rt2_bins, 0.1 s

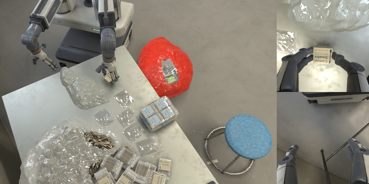R 482 -131 384, 0 0 -100, 0 100 0, 126, tips 0 -75 146, 12 74 147, -12 74 147. L 554 357 556, 12 -6 -99, -47 -88 0, 43, tips 0 30 145, 12 -30 146, -12 -30 146. Camera 1152 691 1597, -47 -13 -88, -27 96 0

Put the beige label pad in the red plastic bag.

0 128 128 128 128 128 128 0 128 128 128 128 128 128 128 128 128 128 128 130 128 128 128 200 128 128 128 128 128 128 128 128 128
